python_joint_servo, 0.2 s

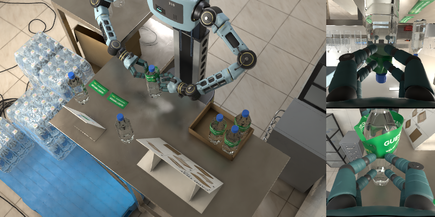R joints 36 48 -70 109 119 -32 14, 377 25 163, 0 94 -34, 100 0 0, 15, tips 18 -16 131, 19 15 130, -19 16 131, -19 -16 131. L joints 36 73 -66 110 -32 49 -12, 375 134 189, -1 -94 -34, 100 -1 0, 11, tips 19 14 131, 19 -14 131, -19 -14 131, -19 13 131. Torso joints 837. Base. Camera 1164 836 1840, -35 -31 -88, -59 80 -5
right.servo_j([0.636, 0.837, -1.224, 1.897, 2.071, -0.566, 0.236])
right.gripper.move(0.015)
right.move_thumb(0.018, -0.016, 0.131)
right.move_index(0.019, 0.015, 0.130)
right.move_middle(-0.019, 0.016, 0.131)
right.move_ring(-0.019, -0.016, 0.131)
left.servo_j([0.627, 1.279, -1.159, 1.912, -0.559, 0.858, -0.212])
left.gripper.move(0.011)
left.move_thumb(0.019, 0.014, 0.131)
left.move_index(0.019, -0.014, 0.131)
left.move_middle(-0.019, -0.014, 0.131)
left.move_ring(-0.019, 0.013, 0.131)
torso.move(0.837)
base.move(0.000, 0.000, 0.000)

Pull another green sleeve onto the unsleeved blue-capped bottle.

right.servo_j([0.639, 0.828, -1.230, 1.893, 2.064, -0.562, 0.243])
right.move_index(0.019, 0.016, 0.131)
right.move_middle(-0.019, 0.017, 0.131)
right.move_ring(-0.019, -0.017, 0.131)
left.servo_j([0.630, 1.267, -1.162, 1.919, -0.570, 0.844, -0.201])
left.gripper.move(0.012)
left.move_thumb(0.019, 0.013, 0.131)
left.move_ring(-0.019, 0.014, 0.131)
